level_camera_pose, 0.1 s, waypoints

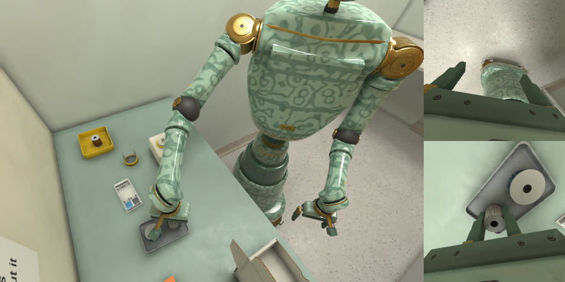R -92 706 256, 1 100 1, -99 1 11, 33. L 444 837 316, 0 100 0, -97 0 24, 110. Base. Camera 1554, 4 75 66, 100 -5 0
R477676314501600501401501511033 L611709329500600500403500524110 B500500500

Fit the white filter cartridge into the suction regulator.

R477659316501600501401501511028
